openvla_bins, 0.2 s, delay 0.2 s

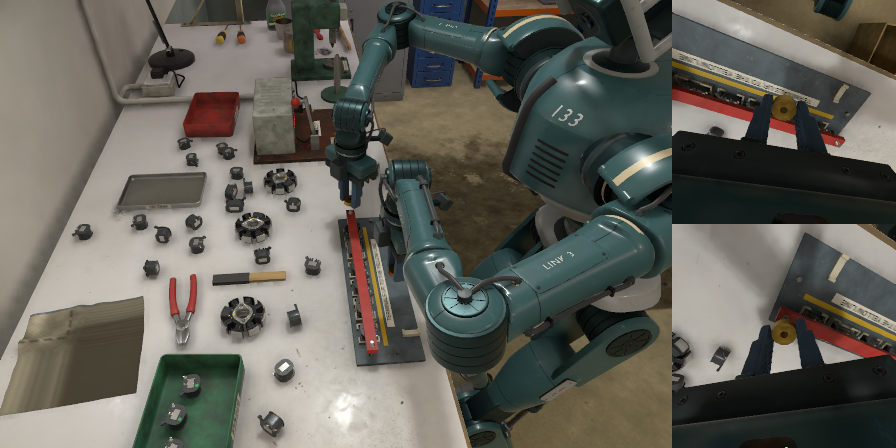R 32 -57 1090, 1 74 67, 67 50 -55, 27. L 113 83 918, -1 75 66, 22 65 -73, 27. Base. Camera 1568, -1 -74 -67

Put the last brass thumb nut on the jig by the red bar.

128 128 128 128 128 128 0 117 147 108 126 75 81 0 128 128 128
